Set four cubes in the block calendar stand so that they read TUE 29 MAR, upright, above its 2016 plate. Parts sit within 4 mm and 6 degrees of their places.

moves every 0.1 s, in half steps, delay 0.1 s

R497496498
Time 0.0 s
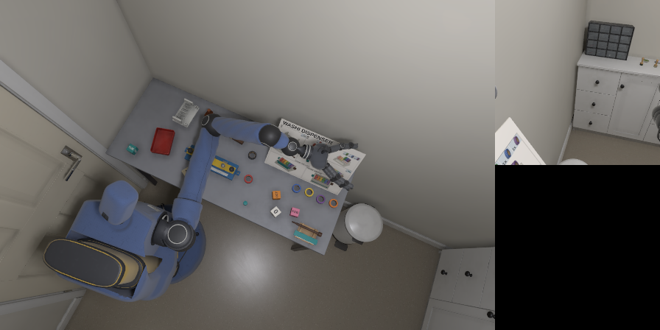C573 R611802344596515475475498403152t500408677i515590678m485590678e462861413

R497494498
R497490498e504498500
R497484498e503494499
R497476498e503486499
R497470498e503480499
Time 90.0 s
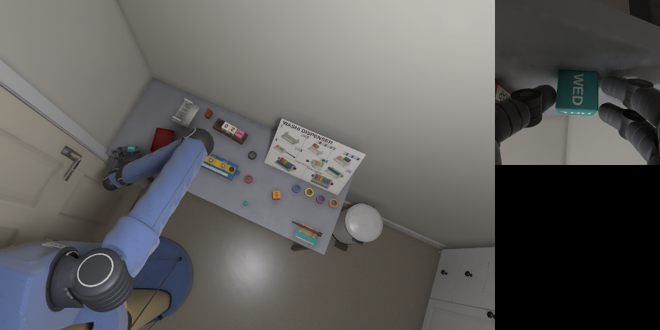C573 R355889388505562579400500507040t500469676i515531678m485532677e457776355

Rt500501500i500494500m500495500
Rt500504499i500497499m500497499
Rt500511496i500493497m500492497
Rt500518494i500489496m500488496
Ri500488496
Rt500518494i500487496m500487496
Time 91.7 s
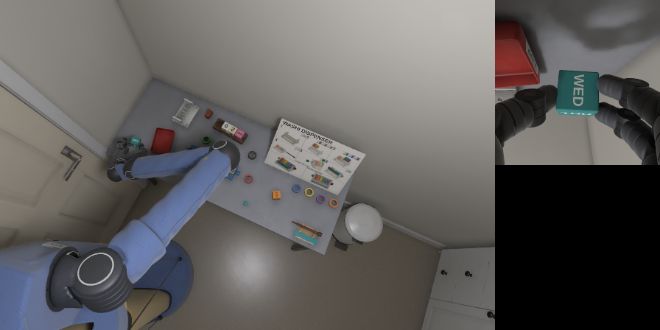C573 R367870392500566575404479518034t500471676i515528678m485528678e482775342

R595494533488526549500e621500389
R599492533488526549500e606484397
R606490537486528553500e599468401
R616492541481532557500e593460403
R624492544477536556500e581456411
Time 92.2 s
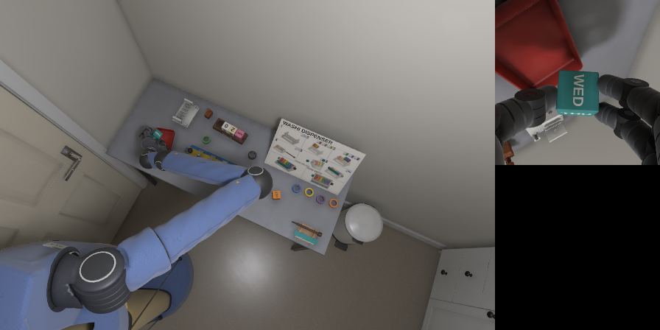C573 R394868402486571569431443545034t500471676i515528678m485528678e511771316

R625492542474536557500e567454422
R624492544472538556500e557452434
R622492543470538552500e545456446
R621490544468538551500e535464456
R624490544467538550500e528468463
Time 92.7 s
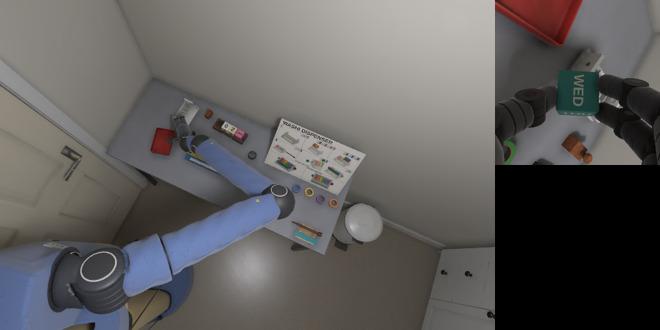C573 R427867413471576558485436576034t500471676i515528678m485528678e528760297

R622492543464538546500
R622492543463538545500
R617492542462538542500
R610494540464536539500e496496510
R584504531470530529500e490502520
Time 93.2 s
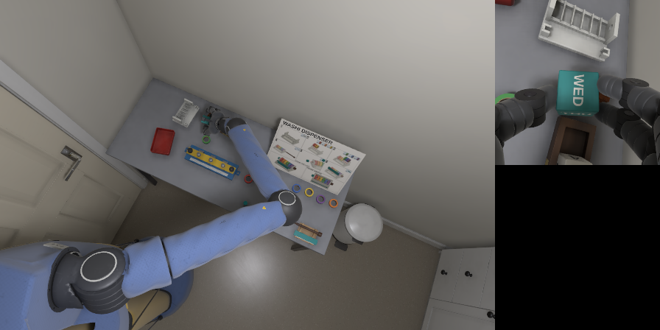C573 R459866424456578545536469588034t500471676i515528678m485528678e532754291

R560518521478520520500
R531536510488512509500
R512544503
R498540499500502500500
R498528496
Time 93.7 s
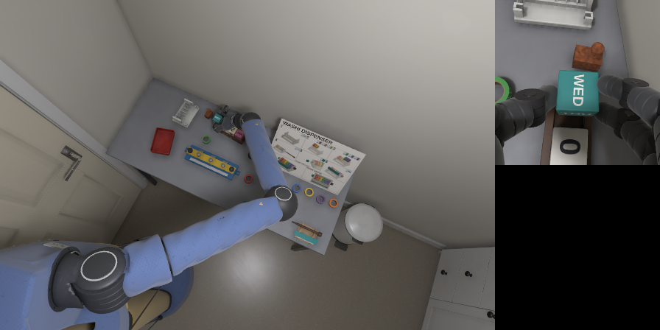C573 R470874429451577540551487585034t500471676i515528678m485528678e529757295

R498514496
hold
hold
hold
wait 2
R497494498
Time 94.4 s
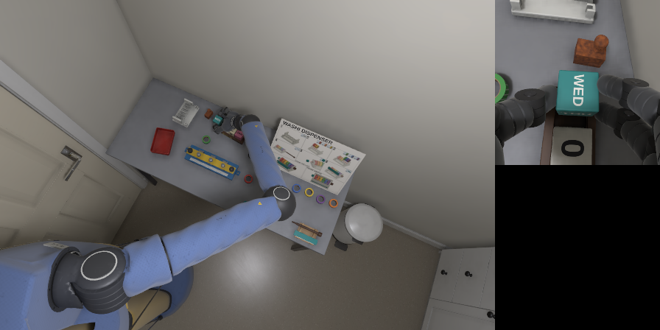C573 R470877429452577541551487585034t500471676i515528678m485528678e528760295

hold
hold
hold
R500498496
R504500493498500499500
R507502493
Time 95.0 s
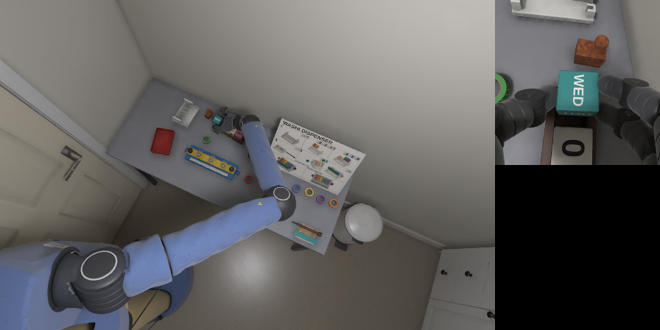C573 R470877428452577541551487585034t500471676i515528678m485528678e528760295

R506502494
R505502491498502499500
R505502491
R504502493
R506504494
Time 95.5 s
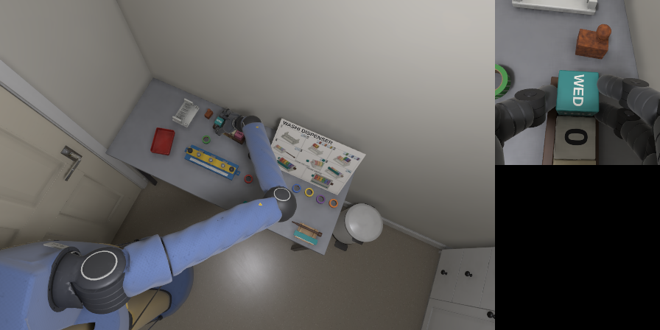C573 R472879427452578540552488585034t500471676i515528678m485528678e529760295

R506504494
R503506492
R500506493
R497504493
R497502493497500501500
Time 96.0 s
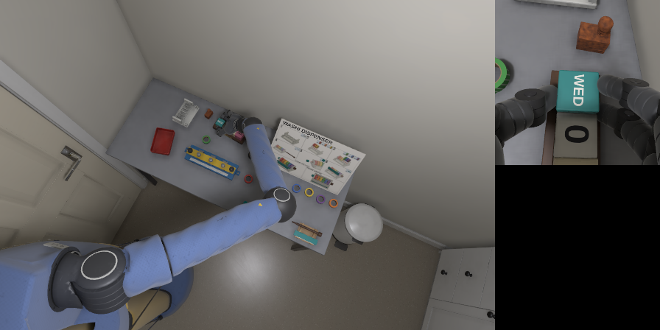C573 R473881426452578540552488585034t500471676i515528678m485528678e529760294

R499502494493500503500
R499502497489500507500
R502504501486500508500
R501504503486500508500t500516495m500485496
R501500503e485502528
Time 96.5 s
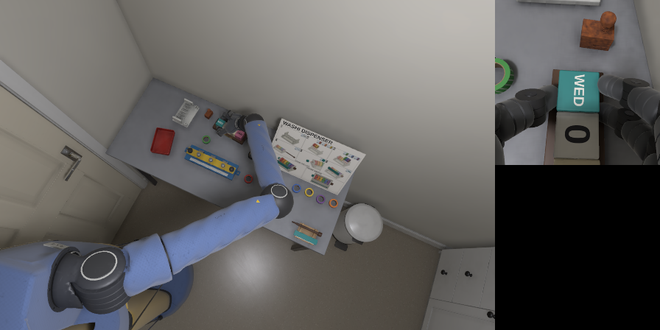C573 R474882426448579534552497585034t500472676i515529678m485528678e527761298

R500498500
hold
R498498499t500513496i500489497m500488497
R498498499t500505499i500496499m500496499
Rt500499500i500501500m500501500
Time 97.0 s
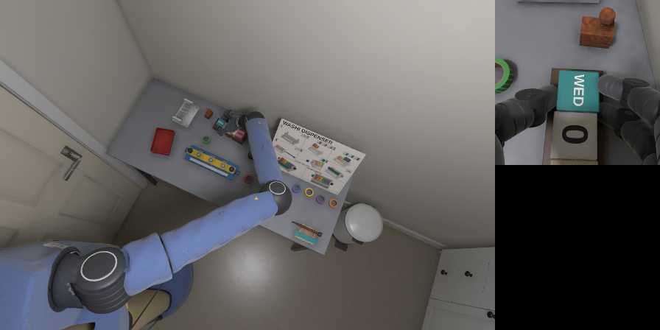C573 R474883427447579532552500585035t500471676i515529678m485528678e525761300

Rt500498500i500502500m500502500
Rt500497500i500503500m500503500
Rt500497500i500504500m500504500
Rt500495500i500504500m500505500
hold
Rm500502500
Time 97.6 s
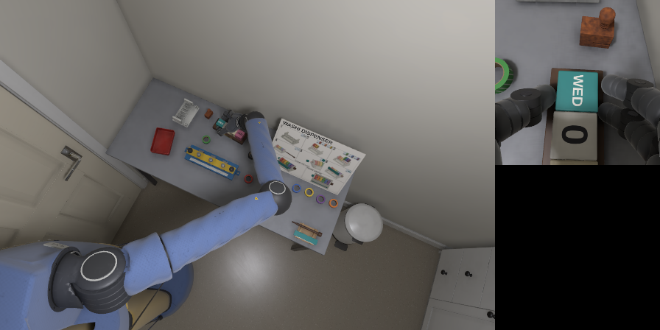C573 R474883427448579532552500585044t500466677i515533678m485533678e525761300

Ri500501500
hold
hold
R501482494t500496500i500504500m500504500
R508462491
R513442487t500497500m500503500
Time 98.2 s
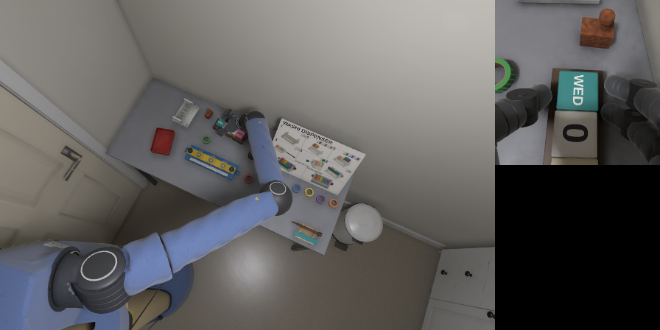C573 R475881426448579532552500585052t500462677i515536678m485537678e526761300

R511430483t500497500i500504500m500503500
R494432475t500489500i500511500m500511500
R471440463t500486500i500514500m500514500e521470473
R440450449
R419456438
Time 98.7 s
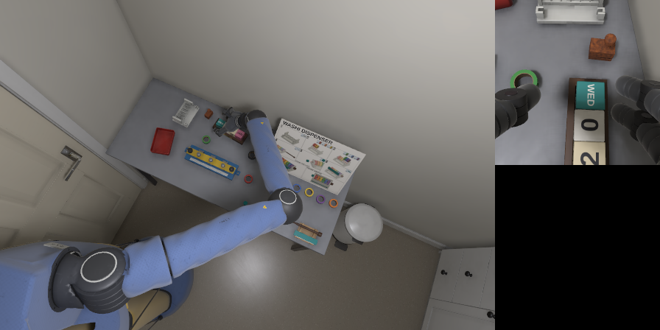C573 R473865419448579533552499585077t500450677i515549678m485549678e532753292

R404458431
R404458431
R411460435
R420466443e508492484
R443476460e504492493
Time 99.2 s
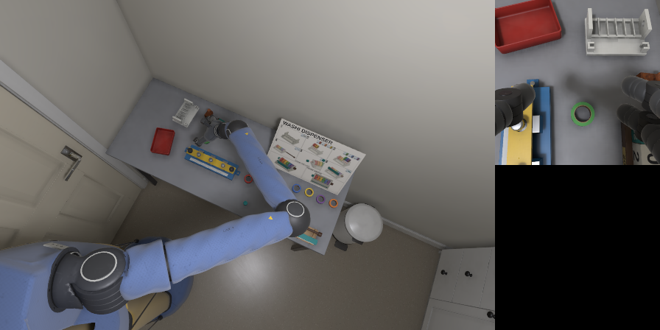C573 R449855402448579533552499585083t500446676i515552678m485552678e537749282

R464484475
R483492489
hold
hold
R498496496
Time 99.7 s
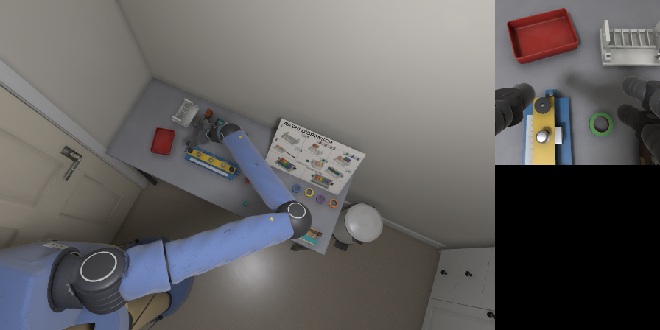C573 R443853398448579532552500585083t500446676i515552678m485552678e538747280

hold
R497496498
hold
hold
hold
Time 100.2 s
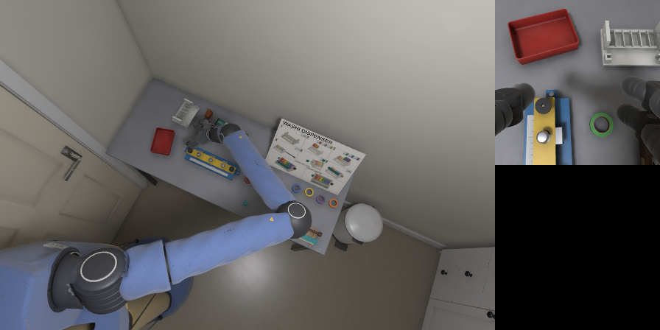C573 R443853398448579532552500585083t500446676i515552678m485552678e538747280

hold
hold
hold
hold
hold
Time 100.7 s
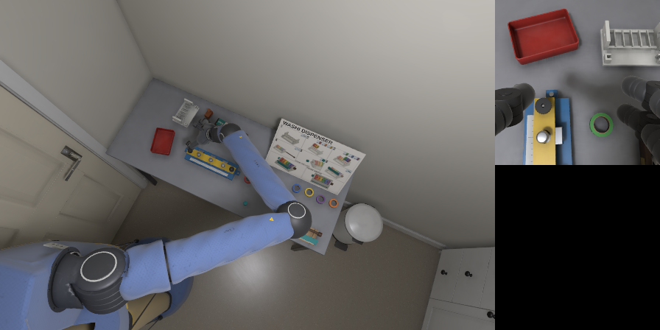C573 R443853398448579532552500585083t500446676i515552678m485552678e538747280

done
